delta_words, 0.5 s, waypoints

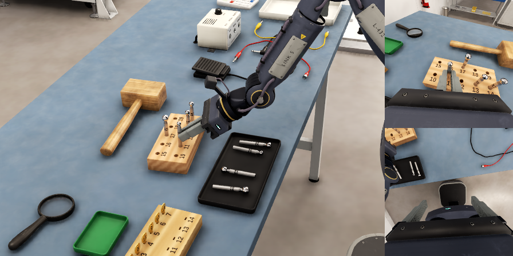R 282 581 1306, 0 100 0, 44 0 90, 110. L -58 799 1148, -82 57 7, 8 0 100, 9. Camera 872, -3 56 83, 100 5 0

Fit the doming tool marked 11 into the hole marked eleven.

R tipaway 0 L down 17 close 9
